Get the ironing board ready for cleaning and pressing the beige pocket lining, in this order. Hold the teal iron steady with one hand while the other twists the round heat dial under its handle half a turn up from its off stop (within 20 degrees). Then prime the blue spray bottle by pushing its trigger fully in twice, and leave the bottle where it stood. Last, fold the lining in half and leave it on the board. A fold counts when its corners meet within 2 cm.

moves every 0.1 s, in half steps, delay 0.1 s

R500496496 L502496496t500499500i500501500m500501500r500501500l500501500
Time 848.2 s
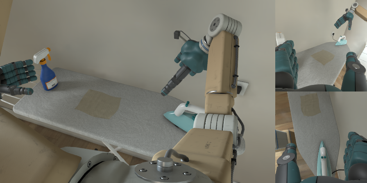C544 R541636415463590523553500585156t500404681i543593684m514593684r486593684l457593684e549607323 L384658429594507532533484407156t500597680i543407683m514407683r486407683l457407683e335619332

R510506489503506499500 L520498492500504500500t500494500i500506500m500506500r500506500l500506500
R526520479507514499500 L546500487500508500500t500488500i500512500m500512500r500512500l500512500
R541536462513524497500 L579500481499514502500t500488500i500512500m500512500r500512500l500512500
R551544452515532496500 L601502476499518502500t500489500i500511500m500511500r500511500l500511500
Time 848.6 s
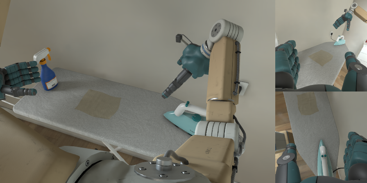C544 R546640411467589531561496579156t500404681i543593684m514593684r486593684l457593684e551614315 L392659427596507526527483405145t500588681i543417684m514417684r486417684l457417684e337622332

R550548444517536497500 L611502475499522502500t500490499i500511500m500511500r500511500l500511500
R546546443516538499500 L613502476500522504500t500490499i500511500m500511500r500511500l500511500
R536540442516538499500 L613500480500520504500t500490500i500511500m500511500r500511500l500511500
R528534443516536499500 L614500483502518505500t500489500i500511500m500511500r500511500l500511500
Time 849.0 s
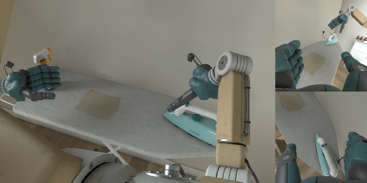C544 R555650400480585549580486558156t500404681i543593684m514593684r486593684l457593684e554627292 L417660422599509511513483402121t500576681i543429684m514429684r486429684l457429684e348628335

R526530444515536501500 L613498484503518508500t500489500i500511500m500511500r500511500l500511500
R525526445516536504500 L615496488504516509500t500489500i500511500m500511500r500511500l500511500
R523522449518536504500 L615494492504516509500t500489500i500511500m500511500r500511500l500511500
R522518451518534504500 L615492497504514509500t500489500i500511500m500511500r500511500l500511500
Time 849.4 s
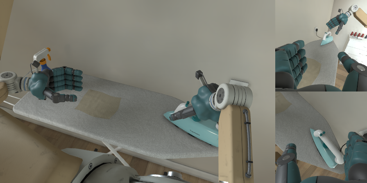C544 R561656389494578563593482532156t500404681i543593684m514593684r486593684l457593684e552635271 L441660419599514499501486401098t500566681i543442684m514442684r486442684l457442684e362633340

R520514454518534504500 L615492501505512512500t500489500i500511500m500511500r500511500l500511500
R520512459517534506500 L614492505507510513500t500489500i500512500m500512500r500512500l500512500
R521510461519534507500 L615492508507508513500t500489500i500505500m500505500r500505500l500505500
R525506463521534506500 L614492509507506513500t500489500i500505500m500505500r500505500l500505500
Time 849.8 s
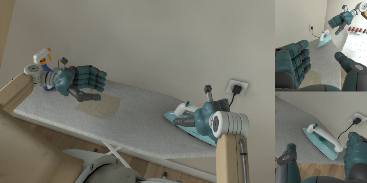C544 R566659380508569572599484504156t500404681i543593684m514593684r486593684l457593684e547639254 L467659420597522492494490401075t500555681i543454684m514454684r486454684l457454684e379634346

R525506463521534506500 L613492511508506515500t500498499
R526506466521534506500 L611494510508508515500t500492499i500506499m500506499r500506499l500506499
R528508467522534504500 L613496507508508515500t500496500i500502500m500502500r500502500l500502500
R528510467522534504500 L613498502507508517500t500494499i500503499m500503499r500503499l500503499
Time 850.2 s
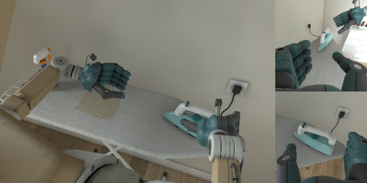C544 R572661373525557578597490477156t500404681i543593684m514593684r486593684l457593684e538641242 L492659422594532487488495401064t500548680i543458683m514458683r486458683l457458683e398631354

R529512465523534503500 L611502497508508520500t500487498i500505499m500505499r500505499l500505499
R527516464523532503500 L610504490510510521500t500497500i500501500m500501500r500501500l500501500
R521524466523530503500 L603508482509512522500t500501500i500499500m500499500r500499500l500499500
R515528470523528503500 L592512476509514522500t500504501
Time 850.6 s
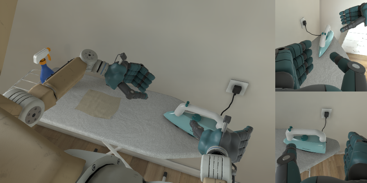C544 R579665366542545579589499454156t500404681i543593684m514593684r486593684l457593684e527643234 L516661420587546482480498402056t500542680i543460683m514460683r486460683l457460683e418621360

R508530475520522501500 L571514473508512520500
R500526482515516501500 L548510475505510516500
R495516487509510500500 L525504481504506511500
R495504493 L507498490
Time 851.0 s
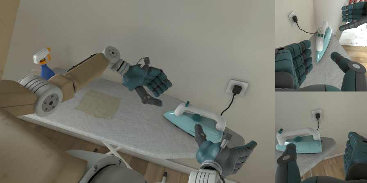C544 R581671362551537578582506443156t500404681i543593684m514593684r486593684l457593684e516644232 L528664415579557477472500404060t500545680i543458683m514458683r486458683l457458683e429613362

R496498498 L496496496502500501500
L495496497
hold
hold
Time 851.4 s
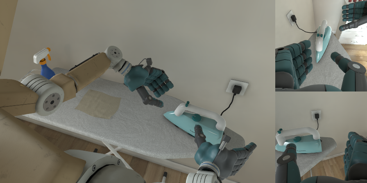C544 R581671362552536578582506443156t500404681i543593684m514593684r486593684l457593684e516645232 L528665415579558477472500404061t500545680i543458683m514458683r486458683l457458683e430613362

hold
R496494498 L494490495
R495492497 L492490494
L494492495
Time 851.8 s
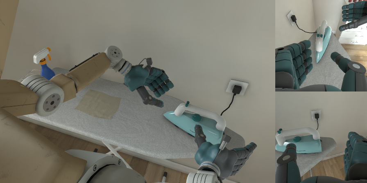C544 R581671362552537578582506443156t500404681i543593684m514593684r486593684l457593684e516645232 L528664415579558478472500404061t500545680i543458683m514458683r486458683l457458683e429614361

hold
hold
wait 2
L496494496
Re508512506 Le504502506
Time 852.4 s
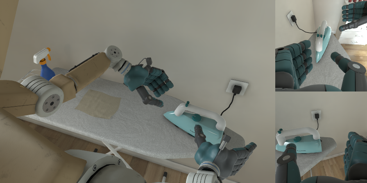C544 R580671362552537578582506443156t500404681i543593684m514593684r486593684l457593684e516645232 L528664415579558478472500404061t500545680i543458683m514458683r486458683l457458683e429614361

Re511520505 Le504510506
Re511522505 Le504514506
R498494499e513522506 L497492496e503514508
Re513526506 Le503518508
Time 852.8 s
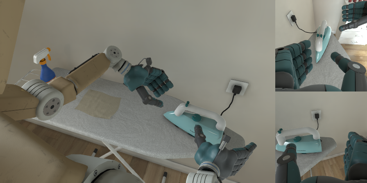C544 R580671362552537577582506443156t500404681i543593684m514593684r486593684l457593684e517649232 L528664415579558478473500404061t500545680i543458683m514458683r486458683l457458683e429619361

Re515530505 Le503522508
Re517534506 Le503524508
Re519536507 Le502526510
Re521538506 Le504528511
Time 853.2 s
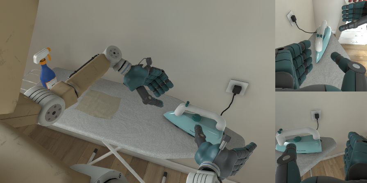C544 R580671362552537578582506443156t500404681i543593684m514593684r486593684l457593684e520655231 L528664415579558478473500404061t500545680i543458683m514458683r486458683l457458683e428626361

Re523540507 Le504528511
Re525540508 Le503528513
Re527538509 L497494496e503526513
Re529538510 Le503526513
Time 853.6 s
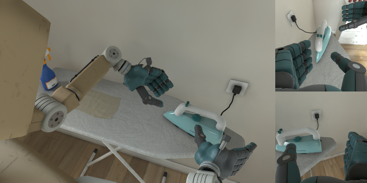C544 R580671362551537578582506443156t500404681i543593684m514593684r486593684l457593684e524663231 L528664415579558478473500404061t500545680i543458683m514458683r486458683l457458683e428635361

R498494499e530538511 Le505526513
Re532536512 Le505526513
Re534534512 Le505524513
Re544544515 Le505534518
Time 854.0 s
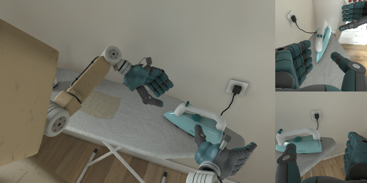C544 R580671362551537578582506443156t500404681i543593684m514593684r486593684l457593684e530670232 L528663415579558478473500404061t500545680i543458683m514458683r486458683l457458683e429642363

Re521520511 Le504508511
Re538536514 Le505524516
Re521520511 Le504512511
R497494501503500499500e529526514 Le505516513
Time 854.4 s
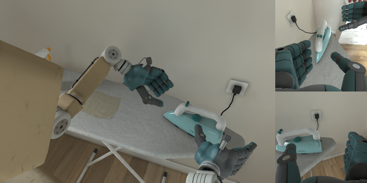C544 R580670362551537578582506443156t500404681i543593684m514593684r486593684l457593684e534673233 L528663415579558478473500404061t500545680i543458683m514458683r486458683l457458683e429645364

Re538534514 Le504524515
Re543530517 Le505522516
Re545526518 L497496496e505522516
Re547524517 Le505522516
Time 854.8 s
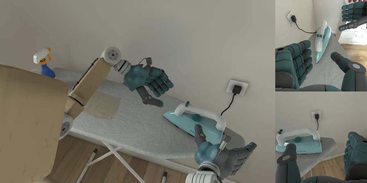C544 R580671362552536578582506443156t500404681i543593684m514593684r486593684l457593684e542680234 L528663415579558478473500404061t500545680i543458683m514458683r486458683l457458683e429652366

R496496498e541520516 Le504516515
Re530514515 L496498498e505508513
Re522510513 Le504504511
hold
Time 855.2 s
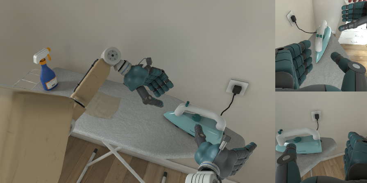C544 R580670362552536578582506443156t500404681i543593684m514593684r486593684l457593684e549683236 L528663415579558478473500404061t500545680i543458683m514458683r486458683l457458683e429656368

R498498499e513506511 Le503500508
Re511504510
hold
hold
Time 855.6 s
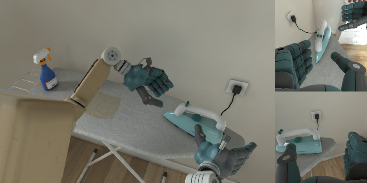C544 R580671362552536578582506443156t500404681i543593684m514593684r486593684l457593684e551683236 L528664415579558478473500404061t500545680i543458683m514458683r486458683l457458683e430657368

hold
R495514524 L513510500501502503500t500499500
R493530550 L531524504503504508500t500495500i500504500m500504500r500504500l500504500
R490536564 L546534507504504511500
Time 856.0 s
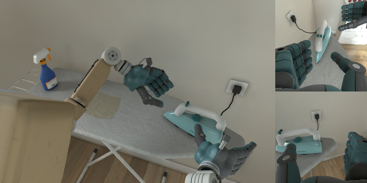C544 R580673365552536578582506443156t500404681i543593684m514593684r486593684l457593684e543689243 L530665415578559477471500404060t500545680i543458683m514458683r486458683l457458683e433654369

R489532559498502499500 L551540505502502510500t500495500i500504500m500504500r500504500l500504500
R489518535 L553542493501500507500i500501500m500501500r500501500l500501500
L547538486t500491498i500503500m500503500r500503500l500503500
L535530484t500498499i500500501m500500501r500500501l500500501
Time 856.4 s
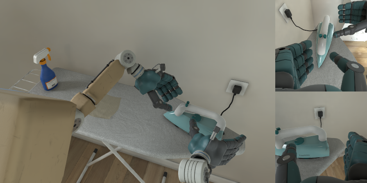C544 R579679376553537577581505442156t500404681i543593684m514593684r486593684l457593684e533695252 L542675415573564476469499405053t500540680i543462683m514462683r486462683l457462683e441647368

L522518487503498499500t500493499i500503500m500503500r500503500l500503500
L508508493t500502500i500501500m500501500r500501500l500501500
Lt500502501i500501500m500501500r500501500l500501500
hold
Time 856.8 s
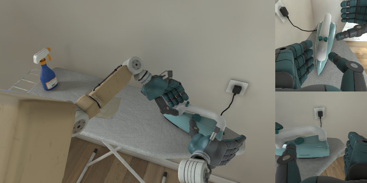C544 R579679375552536577581505442156t500404681i543593684m514593684r486593684l457593684e533694252 L547679414573564477470500405047t500537680i543464683m514464683r486464683l457464683e443647367

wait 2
Lt500501500
hold
L496498496
hold
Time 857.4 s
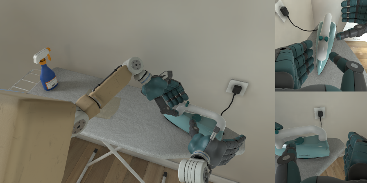C544 R579679375552536577581505442156t500404681i543593684m514593684r486593684l457593684e533694252 L547679414573564477470500405049t500539680i543464684m514464684r486464684l457464684e443647367

hold
hold
L497494496t500494500i500506500m500506500r500506500l500506500
L497492496t500489500i500511500m500511500r500511500l500511500
L496492496t500488500i500512500m500512500r500512500l500512500
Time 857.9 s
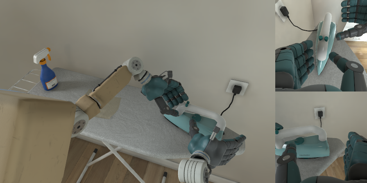C544 R579679375552536577581505442156t500404681i543593684m514593684r486593684l457593684e533694252 L547679414573564477470500405042t500536680i543468684m514468684r486468684l457468684e443647367

Lt500488500i500512500m500512500r500512500l500512500
Lt500488500i500512500m500512500r500512500l500512500
Lt500498500i500501500m500501500r500501500l500501500
Lt500494498i500501499m500501499r500501499l500501499
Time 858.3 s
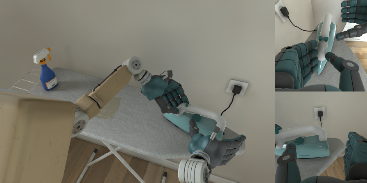C544 R579679375552536577581505442156t500404681i543593684m514593684r486593684l457593684e533694252 L546679414573564477470500405020t500526681i543480684m514480684r486480684l457480684e443647367

R507496504 Lt500497498i500499499m500499499r500499499l500499499
R522498509 L497496496t500494498i500503499m500504499r500503499l500503499
R536498518
R543500521 Lt500497500
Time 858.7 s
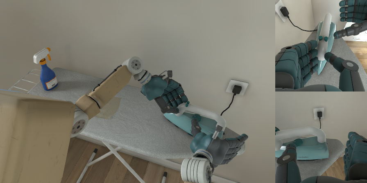C544 R584679378552536577581505442156t500404681i543593684m514593684r486593684l457593684e540692253 L546679414573564477470500405018t500524679i543480683m514480683r486480683l457480683e443647367

R535500524
R521500526
R507502521
R501508512500500500500 Lt500497499
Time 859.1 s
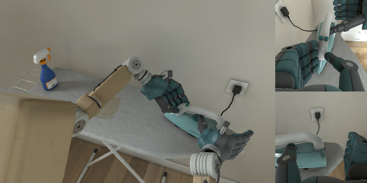C544 R589680383552537577582505442156t500404681i543593684m514593684r486593684l457593684e545690256 L547679414573564477470500405017t500524680i543480683m514480683r486480683l457480683e443647367

R498516504
R496526498
R497528496
hold
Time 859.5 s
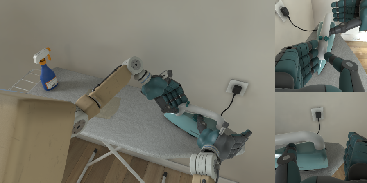C544 R589683384551535578582509443156t500405681i543593684m514593684r486593684l457593684e543691256 L546678414573564477470500404016t500523680i543481683m514480683r486481683l457481683e443647367

hold
Rt500498499
hold
hold
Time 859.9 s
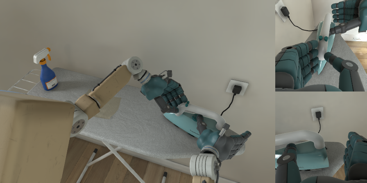C544 R589683384551535579581511443156t500404681i543593684m514593684r486593684l457593684e544691256 L546679414573564477471500404016t500523680i543481683m514481683r486481683l457481683e443647367

R492518489
R484520488
R479520489t500498499
R480520495
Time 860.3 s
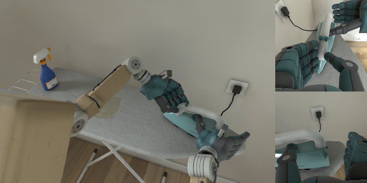C544 R586683383551534579581512442156t500405681i543593684m514593684r486593684l457593684e540692256 L546679414573564477471500404016t500523680i543481683m514481683r486481683l457481683e443647367

R485518499t500497499
R487518505
R489518508
R493518510
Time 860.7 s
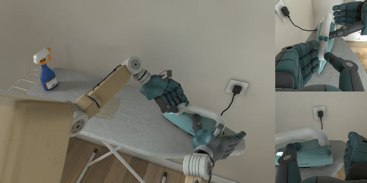C544 R584683385551535579581512442156t500403680i543593684m514593684r486593684l457593684e536694258 L546679414573564477471500404016t500523679i543481683m514481683r486481683l457481683e443646367

R495518511t500498499
R498518513
R500518513t500499499
R504518511
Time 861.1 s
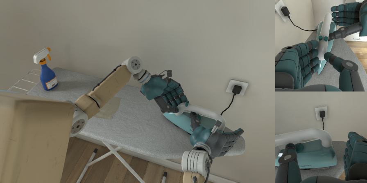C544 R583683388550535579581512443156t500402680i543593684m514593684r486593684l457593684e535694261 L546679414573564478471500404016t500523679i543480683m514480683r486480683l457480683e443646367

R504518506 L502496492500502500500
R504516502
R499502493
R494486486t500500499
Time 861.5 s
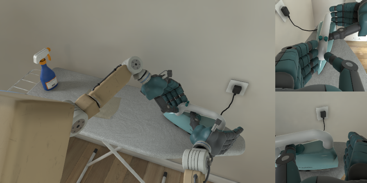C544 R583683389550535579582511443156t500402680i543593684m514593684r486593684l457593684e536694262 L546679414573564477471500404016t500523679i543480683m514480683r486480683l457480683e443646367

R489478486t500501500 L499496493
R489478486
R495482478
R503490468t500500501
